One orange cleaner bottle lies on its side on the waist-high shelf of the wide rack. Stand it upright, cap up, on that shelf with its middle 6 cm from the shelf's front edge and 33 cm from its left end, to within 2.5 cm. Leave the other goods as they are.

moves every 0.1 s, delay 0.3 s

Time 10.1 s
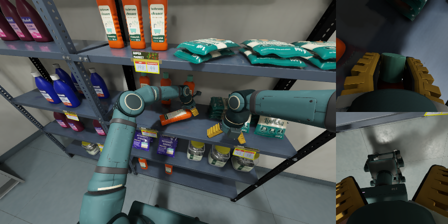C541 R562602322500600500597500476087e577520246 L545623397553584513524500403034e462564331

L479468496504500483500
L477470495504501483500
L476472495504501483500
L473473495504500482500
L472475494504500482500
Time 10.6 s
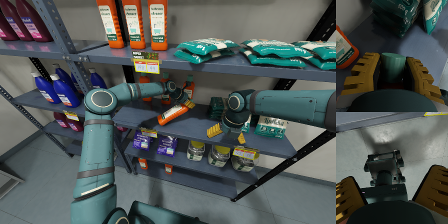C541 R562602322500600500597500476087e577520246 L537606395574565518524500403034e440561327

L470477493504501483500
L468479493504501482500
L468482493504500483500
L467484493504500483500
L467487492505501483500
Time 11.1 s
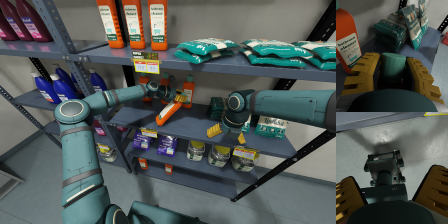C541 R562602322500600500597500476087e577520246 L523592392591536522524499403034e416570322

L466490492504501483500
L465492492504501482500
L465495492504501483500
L465497492504500483500
L467499492504500484500
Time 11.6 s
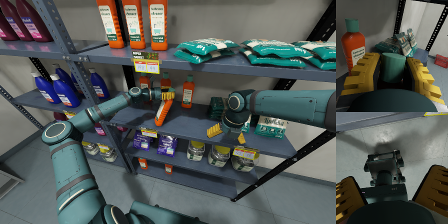C541 R562602322500600500597500476087e577520246 L504582388597500524524499403034e398593316

L473501494503500487500
L479502495503501490500
L490502497502501494500
hold
hold
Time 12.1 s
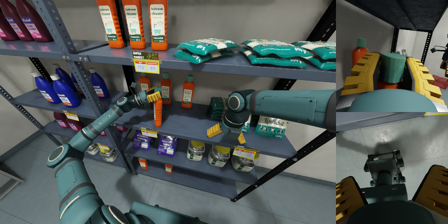C541 R562602322500600500597500476087e577520246 L487580384593472523524500403034e392619308

L500502500500500500534
hold
hold
hold
hold
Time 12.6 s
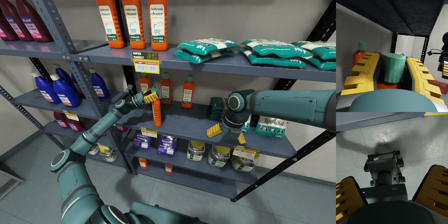C541 R562602322500600500597500476087e577520246 L483580383591465522523500403034e392624307

hold
L500500500
L493501499
L483502496
L468503492
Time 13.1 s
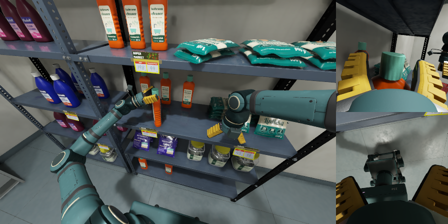C541 R562602322500600500597500476087e577520246 L483580383591465522523500403066e392624307

L457504489
L451505489
L456505490
L473504494
L491501497
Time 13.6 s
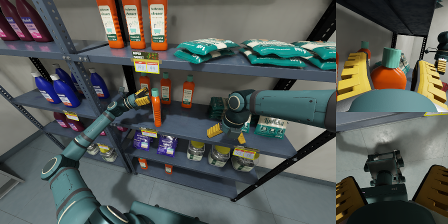C541 R562602322500600500597500476087e577520246 L473582380591465522523500403066e386625299

hold
hold
hold
hold
hold
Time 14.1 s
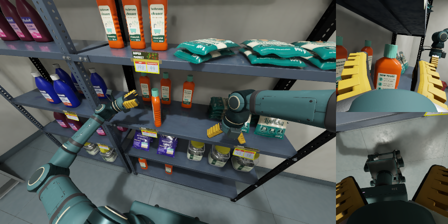C541 R562602322500600500597500476087e577520246 L458583377591465522523500403066e382626292

hold
hold
hold
hold
hold
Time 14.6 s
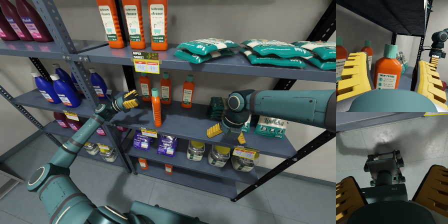C541 R562602322500600500597500476087e577520246 L458583377591465522523500403066e382626292

hold
hold
hold
hold
hold
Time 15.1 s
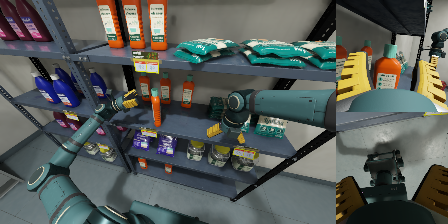C541 R562602322500600500597500476087e577520246 L458583377591465522523500403066e382626292

done
